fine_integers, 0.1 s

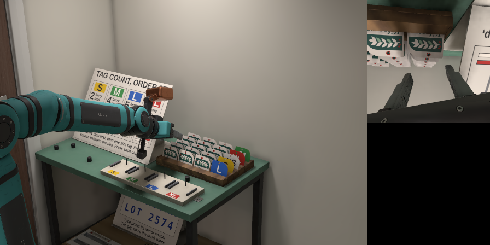R 672 205 93, 81 23 -53, -39 90 -20, 60. Camera -355 -1072 786, 60 71 -37, 76 -65 -2
67215,20491,9254,-5467,20616,257,5963

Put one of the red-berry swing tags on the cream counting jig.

67396,20747,8996,-5466,20600,273,5963
